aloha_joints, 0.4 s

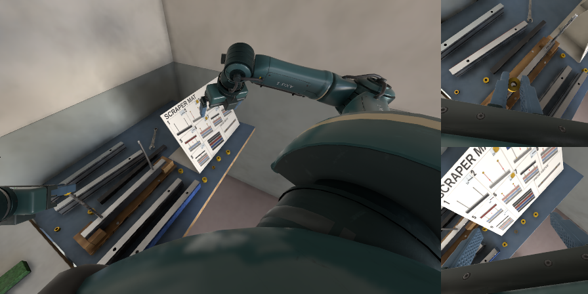R joints 56 77 -45 126 -117 88 61, 449 -364 308, 51 -15 -85, -30 -96 0, 110. L joints 42 38 -41 113 -129 73 12, 519 108 235, 52 -44 -74, -65 -76 0, 19. Torso joints 436. Base. Camera 89 -54 606, 53 -46 -71, -66 -75 0
[0.730, 0.661, -0.722, 1.976, -2.252, 1.268, 0.203, 0.17, 0.975, 1.345, -0.794, 2.196, -2.050, 1.530, 1.056, 1.00, 0.436, 0.000, 0.000, 0.000]

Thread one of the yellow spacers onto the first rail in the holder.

[0.735, 0.659, -0.725, 1.972, -2.250, 1.277, 0.204, 0.12, 0.976, 1.343, -0.794, 2.195, -2.050, 1.532, 1.056, 1.00, 0.435, 0.000, 0.000, 0.000]
